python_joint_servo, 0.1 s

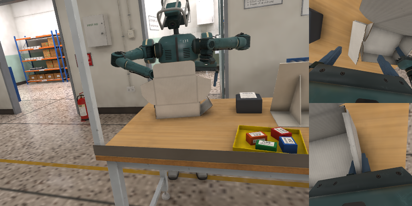R joints 88 32 -109 98 -117 63 -106, 524 -125 21, 36 1 -93, 3 -100 0, 9. L joints 92 35 -87 86 -84 88 -127, 517 141 156, 0 -13 -99, 3 -99 13, 108. Torso joints 348. Base. Camera 1680 50 414, -95 -15 -28, -13 99 -11
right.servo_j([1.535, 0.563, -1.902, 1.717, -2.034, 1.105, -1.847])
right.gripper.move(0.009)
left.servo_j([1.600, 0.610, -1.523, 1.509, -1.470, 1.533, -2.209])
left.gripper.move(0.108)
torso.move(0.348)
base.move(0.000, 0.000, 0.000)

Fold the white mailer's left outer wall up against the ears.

right.servo_j([1.529, 0.561, -1.909, 1.719, -2.059, 1.099, -1.832])
right.gripper.move(0.000)
left.servo_j([1.557, 0.568, -1.591, 1.495, -1.532, 1.472, -2.187])
